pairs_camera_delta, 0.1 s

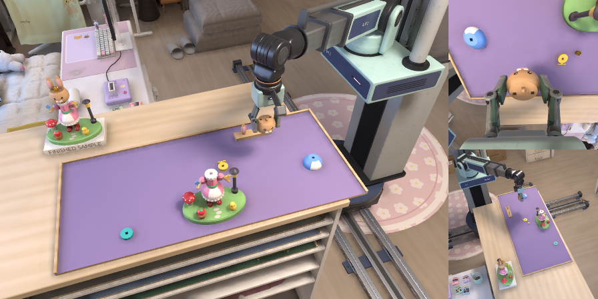R 114 -70 1013, 3 70 71, -96 22 -17, 54. Base. Camera 1669, -4 -70 -71

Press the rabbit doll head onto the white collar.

position x=-48 y=+23 z=-48 rotation rx=-0.3 ry=+0.0 rz=+0.7 grip=-10
